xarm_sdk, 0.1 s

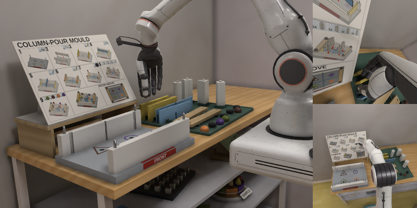R 692 -84 137, -8 9 -99, 67 -73 -12, 30, tips 21 41 176, 30 92 178, 6 92 178, -17 93 173, -39 95 156. Base. Camera -218 1007 426, 60 -77 -23, -79 -61 -4
arm.set_servo_cartesian([691.6, -84.1, 136.7, -172.9, -0.2, 42.4])
arm.set_gripper_position(184)
arm.move_thumb(21.1, 41.0, 176.3)
arm.move_index(30.1, 91.7, 177.7)
arm.move_middle(5.6, 92.0, 177.7)
arm.move_ring(-17.3, 93.4, 173.1)
arm.move_little(-39.4, 95.4, 155.5)
base.move(0.0, 0.0, 0.0)

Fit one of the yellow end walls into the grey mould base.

arm.set_servo_cartesian([700.4, -105.9, 131.7, -173.2, -0.5, 51.4])
arm.set_gripper_position(185)
arm.move_thumb(21.0, 41.1, 176.3)
arm.move_index(30.1, 91.6, 177.7)
arm.move_middle(5.6, 92.1, 177.7)
arm.move_ring(-17.3, 93.3, 173.1)
arm.move_little(-39.3, 95.0, 155.5)
base.move(0.2, 0.2, 0.0)
